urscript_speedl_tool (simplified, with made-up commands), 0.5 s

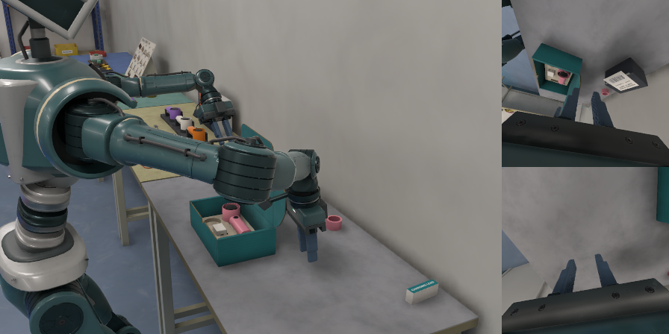R 123 581 972, 10 99 2, -27 1 96, 36. L -81 497 1501, 34 79 -51, 84 0 55, 24. Base. Camera 706, 0 36 93, 100 1 0

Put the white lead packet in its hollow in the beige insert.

right: speedl(in_tool([0.000, 0.000, 0.000, 0.00, 0.00, 0.00]), a=5)
right: rq_move(171)
left: speedl(in_tool([0.000, 0.000, 0.000, 0.00, 0.00, 0.00]), a=5)
left: rq_move(199)
set_base([0.056, -0.125, 0.287])
